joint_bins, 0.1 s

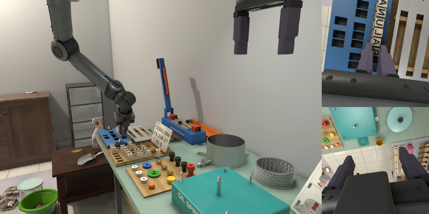R joints -27 118 4 127 -55 5 137, 339 -412 460, 0 0 -100, 0 -100 0, 94. L joints -3 34 -44 77 -4 -72 -41, 277 388 59, 0 50 -87, 100 0 0, 16. Torso joints 734. Base. Camera -26 -740 455, 41 88 -23, 90 -43 -2

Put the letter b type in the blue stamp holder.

128 128 128 128 128 128 128 255 128 128 128 128 128 128 128 73 128 128 128 128
